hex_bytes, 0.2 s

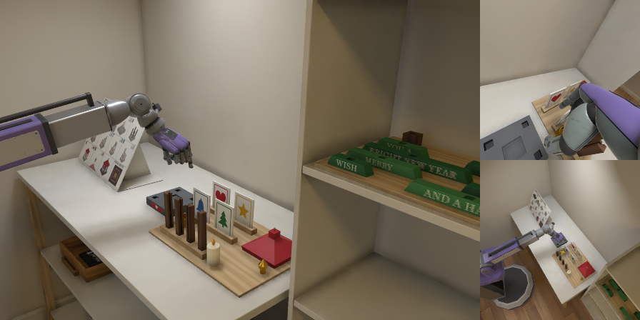R -186 507 1329, 3 96 28, 95 6 -30, 34, tips 15 11 122, 15 84 123, 6 36 87, -9 32 78, -19 32 70. Base. Camera 1494, 0 35 94, 100 -1 0

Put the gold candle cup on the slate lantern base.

6C08988647CB6AE94BA24800800800800800800800800800800800800800800800800800800
